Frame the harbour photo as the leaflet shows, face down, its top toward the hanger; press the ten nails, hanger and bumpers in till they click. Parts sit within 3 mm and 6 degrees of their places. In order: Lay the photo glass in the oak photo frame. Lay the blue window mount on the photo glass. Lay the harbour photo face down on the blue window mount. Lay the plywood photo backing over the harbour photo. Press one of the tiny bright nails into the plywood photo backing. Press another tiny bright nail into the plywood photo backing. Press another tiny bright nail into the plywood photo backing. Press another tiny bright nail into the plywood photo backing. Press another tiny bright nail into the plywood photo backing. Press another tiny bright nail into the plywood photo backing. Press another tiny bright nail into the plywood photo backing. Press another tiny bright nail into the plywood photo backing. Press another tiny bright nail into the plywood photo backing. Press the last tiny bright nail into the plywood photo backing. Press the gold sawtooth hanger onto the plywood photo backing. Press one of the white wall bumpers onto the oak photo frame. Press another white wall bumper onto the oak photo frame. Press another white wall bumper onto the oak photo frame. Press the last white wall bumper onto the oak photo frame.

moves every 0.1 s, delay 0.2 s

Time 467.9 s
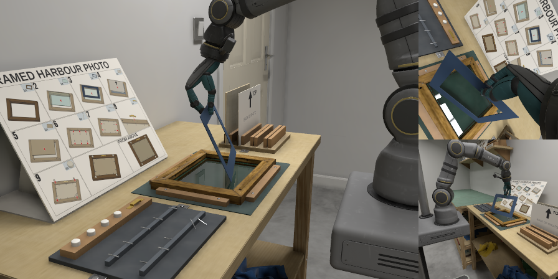C516 R500548476532595496406532512000t513536604i518543605m503544605e576477441

R500503500
R501507499
R501512499
R502515499500501501500
R503513500500503501500
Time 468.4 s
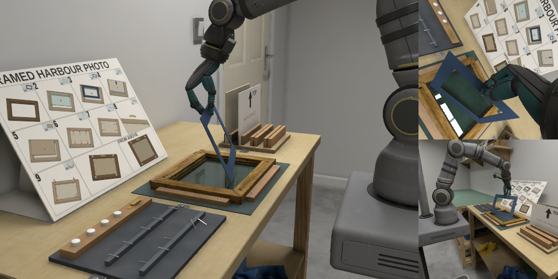C516 R500549476532595495406532512000t513536604i518543605m502544605e576477441

R505510500500505501500
R507504501500507501500
R507502501500507501500
R508500502499508500500t505531481m502489494
R507500502499508500500
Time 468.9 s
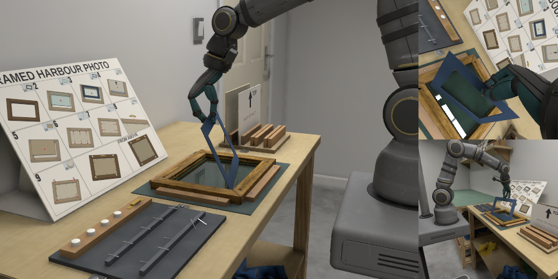C516 R501553476530595494407531518000t513536604i518543605m502544605e577476440

R507500502500508500500
R507500502500508499500m500488493
R507500502500508499500
R507500502500508499500
R507501502500507499500
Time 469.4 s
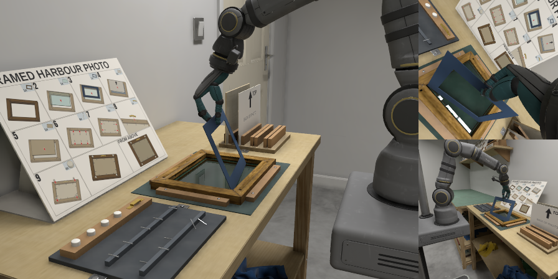C516 R504553476530595490409531528000t512536604i518543605m502544605e579475438

R506501502500507499500
R504501503499506498500
R503502503499506497500
R500503504498504495500
R496504504498503494500
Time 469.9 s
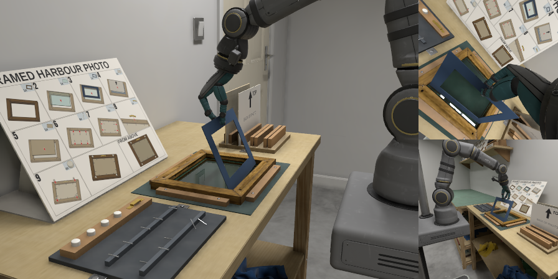C516 R507554477530594487413533536000t512536604i518543605m501544605e580475438

R493505505497502493500
R491506505496501492500
R490507505496500491500
R488508506495500490500
R486512507494500487500
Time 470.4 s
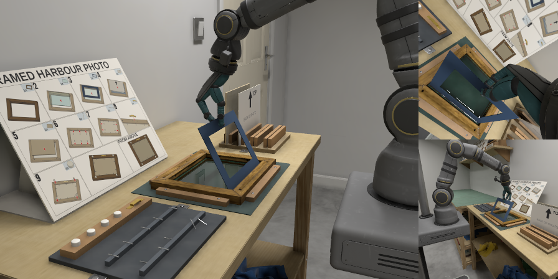C516 R505555478538591482418542538000t512536604i518543605m501544605e573478443

R483516508493500484500
R481520509492499482500
R480523509492499481500
R481526509492499482500
R482528508493500485500
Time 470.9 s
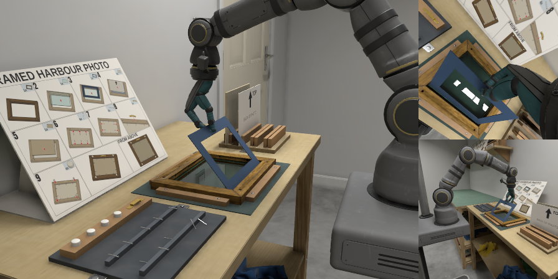C516 R499561481555579474428561533000t512536604i518543605m501544605e558489452

R485529507495500488500
R487529506496500491500
R490527505t504531481i498478487m503487492
R493524504
R495518503
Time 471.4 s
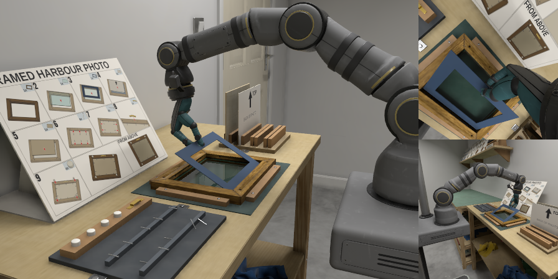C516 R493571484569565468441576526000t512536604i518543605m501544605e545508459

R497514502m500488493
R498508501
hold
hold
hold
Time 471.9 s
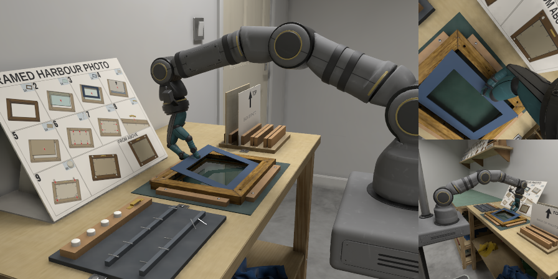C516 R491578484570563467442577526000t512536604i517544605m507544605e543512460

R500500500502500503500t503524488i499482491m497491495
R501500500503500506500t501509497i500494498m499497499
R502499499505500511500t500499500i500501500m501500500e517470499
R503498499506499514500t500499500m502501500
R503498498508499517500t500498499i500500499m501501499
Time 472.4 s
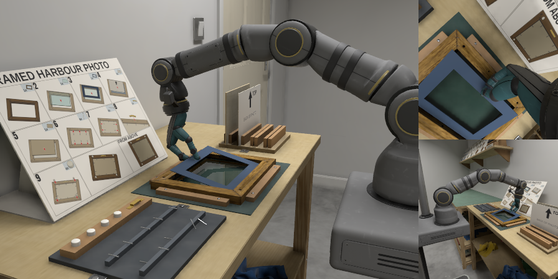C516 R491578484567567469439574528000t512535604i518546606m507545606e545508459

R504498498509499518500i500501499m501502499
R504499499509500520500t500494500i500504499m500505499
R504499499509500521500t500487501i500510500m498509500
R504500499509500521500t501485501i500508500
R502500499508500518500t501490501m497505500
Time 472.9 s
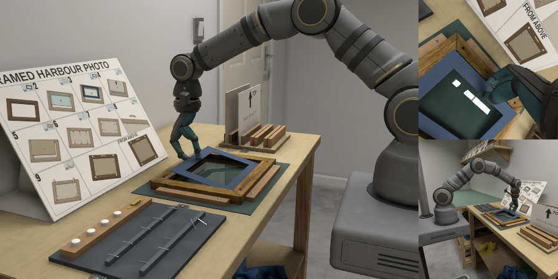C516 R492578484548585479423553535010t512529604i518551605m508552605e555494456

R499500501506500513500t500498500
R496500503503500508500m498501500
R493500504502500504500
R492500504m499500500
R493500503
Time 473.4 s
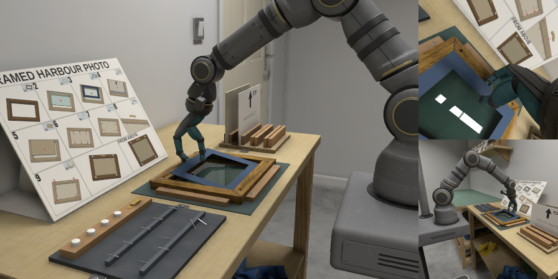C516 R491579485533593486415536538023t513521604i518557605m504557605e560488453

R495499503500500501500
R497494502
R500486502t500502500i499498500m500497500
R505474506501500502500t500503500m500499500
R511464513502500504500t501514496i499491497m500495498
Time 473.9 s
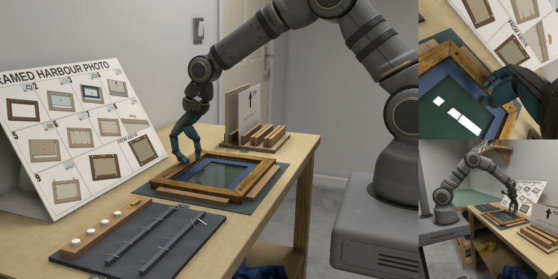C516 R489577486532594486414534538022t513522604i518557605m504556605e560488453

R522454526504500508500t500503500i500497500m500498500
R533449538505500512500t501508498i500494499m500496499
R541445547506500514500t500495502i501503502m500500501
R545444552507500515500t500503499i500498499m500498499
R546446554507500515500t501513496i500492497m500495498
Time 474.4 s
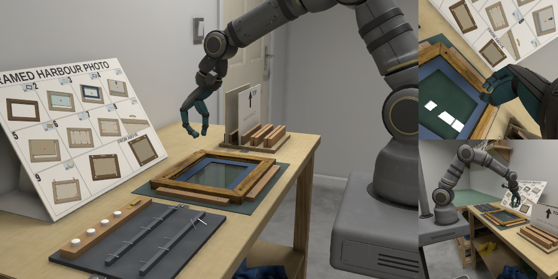C516 R498560496520598491411522540008t513530603i517550605m504552605e572481450

R545450556506500514500t500497501i500501500m500501500
R543461562505500512500m500502501
R541473568504500508500i500506502
R539488575
R538497578501500502500
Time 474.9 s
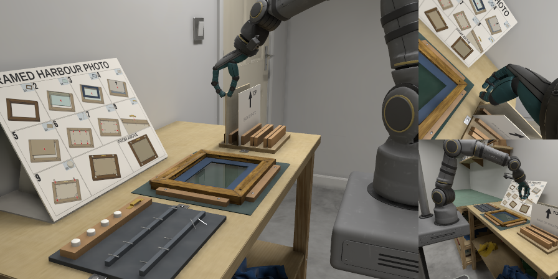C516 R515542519502600499409502541012t513527604i518552605m504552605e583478450

R536502578
R534504574
R527504560
R520504543
R511502525
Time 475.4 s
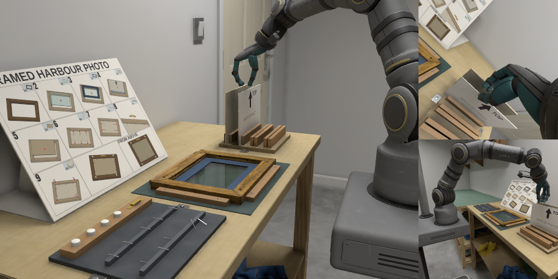C516 R529542549501600500409501541014t513526604i518552605m504552605e584489469

hold
R501500504
hold
hold
hold
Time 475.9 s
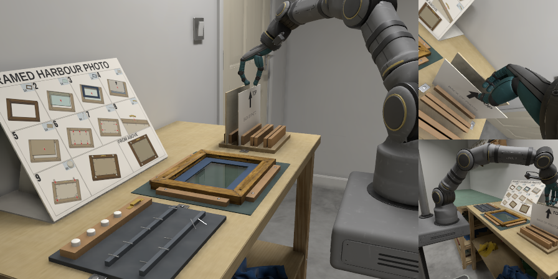C516 R532542555501600500409500541014t513526604i518552605m504552605e584493474

hold
hold
R498499499
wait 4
R500503500
R500508500
R500514500
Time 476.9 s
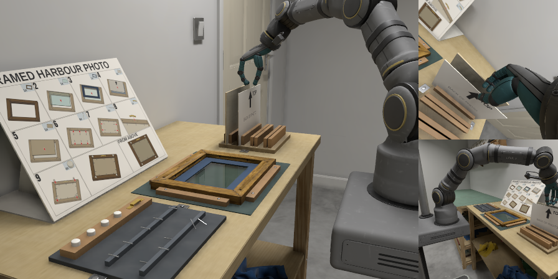C516 R532542555501600500409500541014t513526604i518552605m504552605e584493474

R500519500
R500519500
R500516500
hold
hold
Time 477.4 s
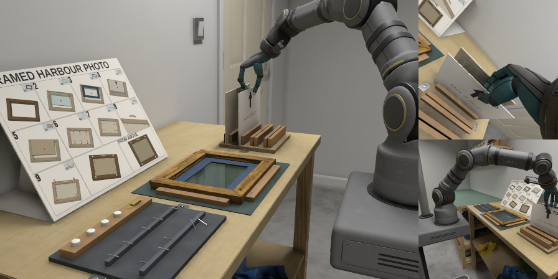C516 R532549555500600500409500541014t513526604i518552605m504552605e584494474

R500501500
Rt500503500i500498500m500498500
Rt500505500i500496500m500496500
R500500500i500496500
Rt500505500i500496500m500496500
Rt500504500i500495500m500496500
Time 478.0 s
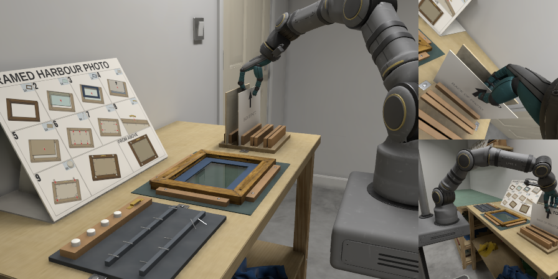C516 R532550555500600500409500541008t513529604i518550605m504550605e584494474

Rt500504500i500495500m500496500
Rt499504500i500495500m500496500
Rt500505498i500496498m500499499
Rt502518491i499489494m500495497
Rt504529483i498482490m500492495
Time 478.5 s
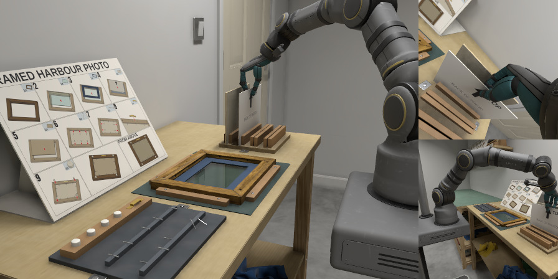C516 R532550555500600500409500541000t513533605i518545606m504545605e584494474

R500499500t505532480i498480488m501490494
R500494500t504530482i498479488
R500488500
R499479499
R498473496
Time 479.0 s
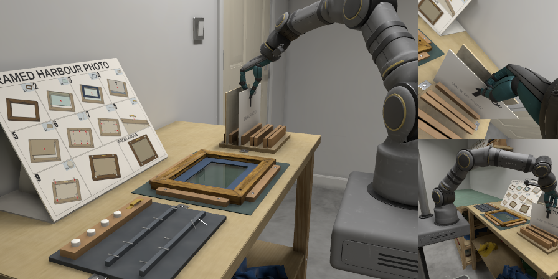C516 R532549555500600500409500541000t514536603i518544605m507544604e584494474

R493475483
R487481468
R480489451
R476494441
R474498435
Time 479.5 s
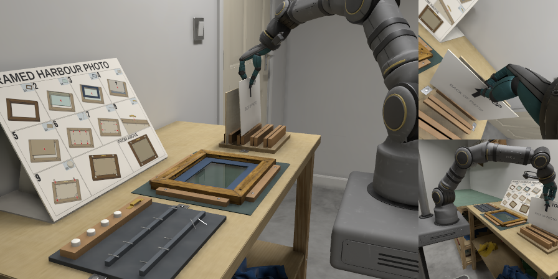C516 R530541549500600501409500541000t513536603i518543604m507544604e584487467

R474500433
R473500433t505530482i498480489m497490494
R473500433
R474501434499499499500
R474503435498497497500
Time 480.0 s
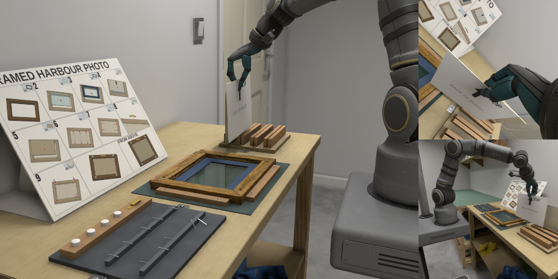C516 R519540524500600501409500541000t514536603i518544605m506544604e585477449

R475506438497494493500
R475509442497490489500
R475512445496487486500
R476513446495485484500
R477514448495485484500
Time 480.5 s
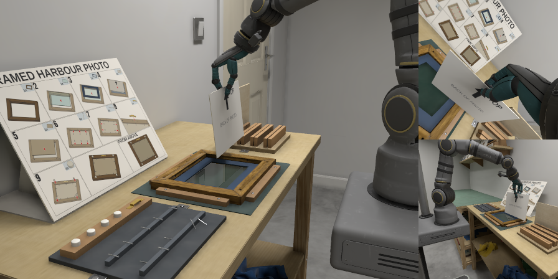C516 R509542498508600499406508534000t513536603i518544605m504544604e584475440

R478513451496486484500
R482511461496489487500
R487508472497492491500
R493504484498495495500
hold
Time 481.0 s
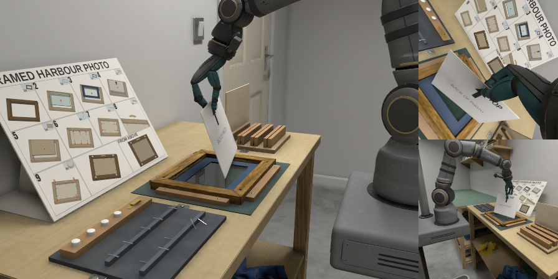C516 R500547479529596496406529516000t513536603i518544605m504544604e578477443

hold
hold
hold
Ri498479488m500490495
hold
R500500501
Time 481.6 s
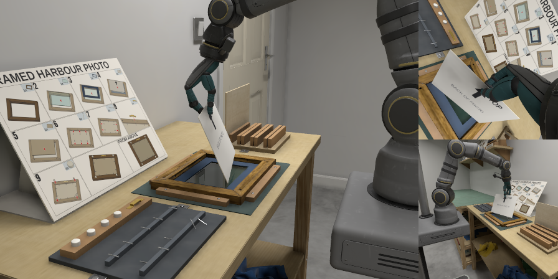C516 R499548476532595496406532512000t513536603i518544605m504544604e577477443

R501500501
hold
Rt505529482m498489493
R500500501
hold
Rm500490495
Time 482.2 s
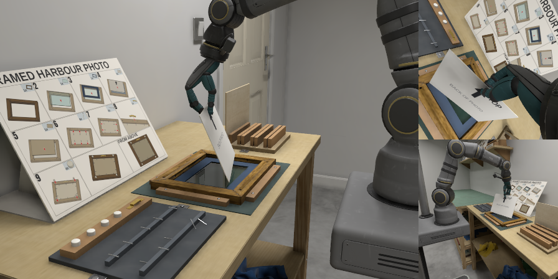C516 R499548476532595496406532512000t514536603i518544605m505544604e577477443

hold
hold
R500501501499499499500
R500504501498499499500m498489494
R500507501
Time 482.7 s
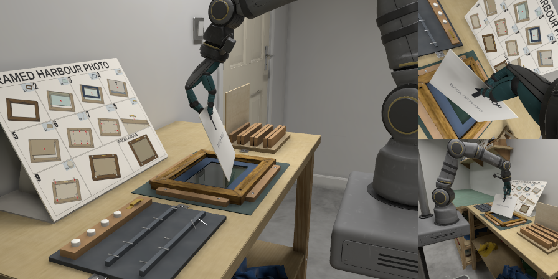C516 R499548476532595496406532512000t514536603i518544605m506544604e577477443

R501511500498500500500
R503514499
R506512499499503500500
R508508501500506500500
R509504501500509500500
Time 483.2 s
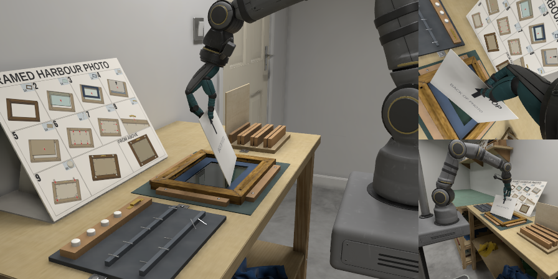C516 R500552476533594494406533511000t514536603i518544605m505544604e576477444

R510501502500511500500
R510501502500511500500
R510500503500511499500
R510500503500511499500
R509500503500511498500
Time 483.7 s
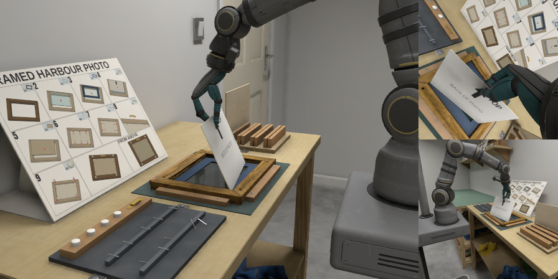C516 R504553476532594490408533523000t514536603i518544605m505544604e579476441

R508501503499510498500
R505502503499508497500
R499504505497506494500
R494506506496504491500
R489509507495502488500e479513526
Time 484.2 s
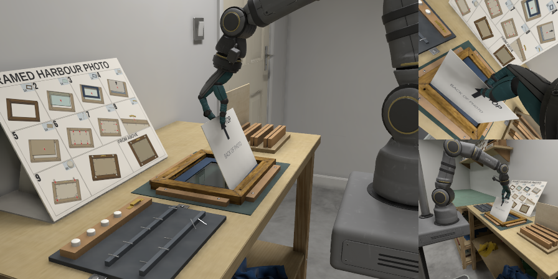C516 R507554477532593484413536535000t514536603i518544605m505544604e579476441

R486511507495501487500
R483515508494501485500
R480518509493501483500
R478523510492501481500
R478526510492501480500
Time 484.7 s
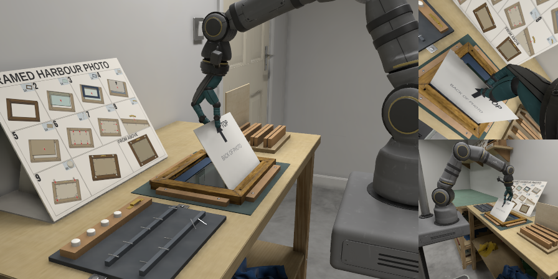C516 R503557479547585477422552534000t514536603i518544605m505544604e568483452

R480529509493501482500
R482530508495500485500
R485530506496500489500
R489528505497500493500t505528483
R492525504
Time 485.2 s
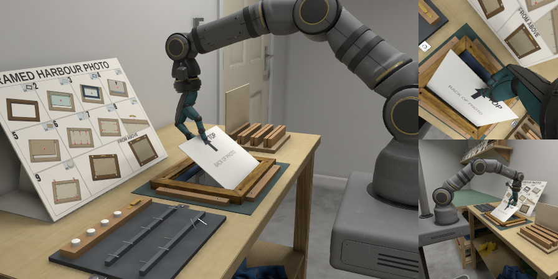C516 R495568483566568468438573528000t514537603i518544605m505544604e550503461

R494521504
R496517503
R497513502
R498508501
hold
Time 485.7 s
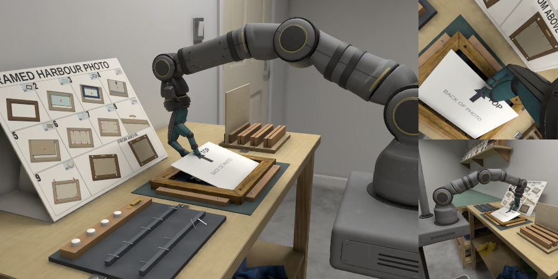C516 R492577484569564466442577526000t514537603i518544605m505545605e545512463

hold
hold
R500499500502500503500t504521489i498483491m499491494
R501499500503500505500t501508497i499494497m500497498
R502498500505499510500t500499500i500501500m501500500
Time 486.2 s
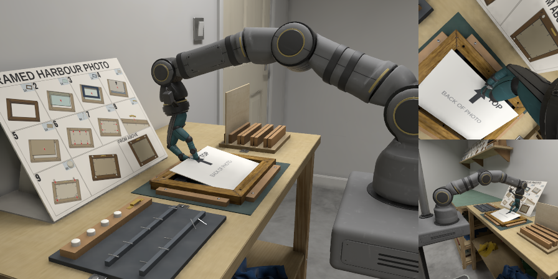C516 R491578485569564467441577526000t514537603i518545605m504545605e545512463

R503498500507499513500t500499500i500501500m501501500
R503498499508499516500t500498500i500501500m500501500
R504498499509499518500t500498500i500501500m500502500
R504499498509500520500t500494500i500504499m500505499
R504500498510500521500t500488501i500508499m500510500
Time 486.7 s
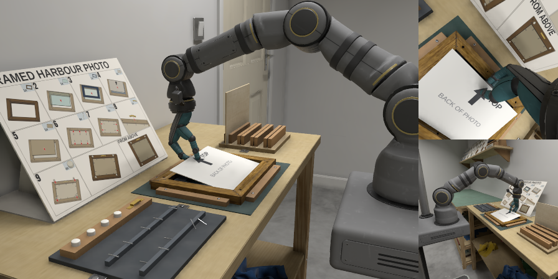C516 R492578485557578474429563532002t514534603i518549606m505548605e552500461

R503500499509500520500t499486501i499509499m499508500
R502500500508500518500t499490501i499506500
R499500501505500513500t499497500i500501500
R496500502503500508500t500501500
R493500503
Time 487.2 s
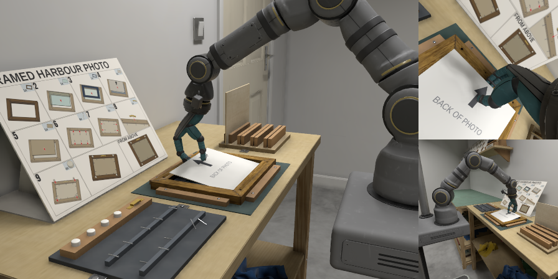C516 R492579484535592484416539538024t513520604i517558605m504557605e562489456

R492500504501500502500
R493500503
R494499503
R497494502
R499487502500500501500t500502500i500499500m500497500
